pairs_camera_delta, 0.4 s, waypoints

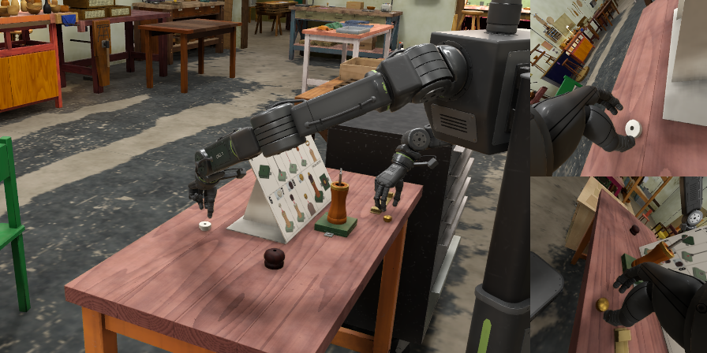R 355 82 1681, -4 94 34, -81 17 -56, 39, tips 12 13 104, 20 65 106, 5 65 105, -8 34 55, -18 33 50. L -157 89 1578, -4 94 35, 35 34 -87, 47, tips 13 -10 104, 20 -69 105, 5 -69 105, -8 -34 56, -18 -33 51. Base. Camera 690, 4 -94 -34

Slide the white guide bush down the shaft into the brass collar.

R: position x=+0 y=+0 z=+0 rotation rx=+0.1 ry=+0.5 rz=+0.1 thumb thumb_x=+0 thumb_y=+1 thumb_z=+0 index index_x=+0 index_y=+0 index_z=+0 middle middle_x=+0 middle_y=+0 middle_z=+0 ring ring_x=+0 ring_y=+0 ring_z=+0 little little_x=+0 little_y=+0 little_z=-1 | L: position x=-4 y=+5 z=+4 rotation rx=-0.1 ry=-0.3 rz=+0.3 grip=+1 thumb thumb_x=+0 thumb_y=+1 thumb_z=+0 index index_x=+0 index_y=+0 index_z=+0 middle middle_x=+0 middle_y=+0 middle_z=+1 ring ring_x=+0 ring_y=+0 ring_z=+0 little little_x=+0 little_y=+0 little_z=+0 | base forward=+0 left=+0 turn_left=+0.0
